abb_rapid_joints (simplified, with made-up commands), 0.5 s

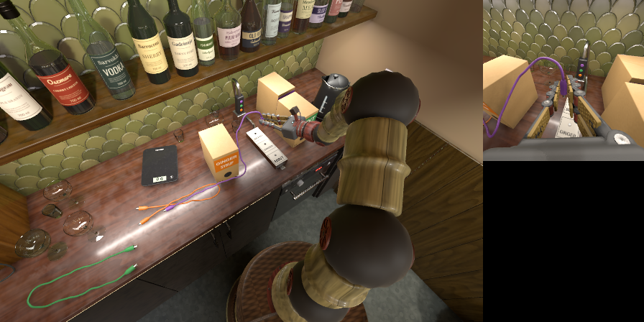R joints 32 11 49 90 102 59 27, 676 -134 222, 79 49 -37, 55 -83 6, 14. Torso joints 361. Base. Camera 46 167 921, 54 -17 -83, -29 -96 0
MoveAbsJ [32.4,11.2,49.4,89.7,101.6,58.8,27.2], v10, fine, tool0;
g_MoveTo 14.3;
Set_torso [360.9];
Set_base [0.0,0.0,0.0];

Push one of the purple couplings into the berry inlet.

MoveAbsJ [27.3,26.3,54.5,76.1,124.2,61.8,17.9], v300, fine, tool0;
g_MoveTo 0.0;
Set_base [0.1,0.0,0.0];
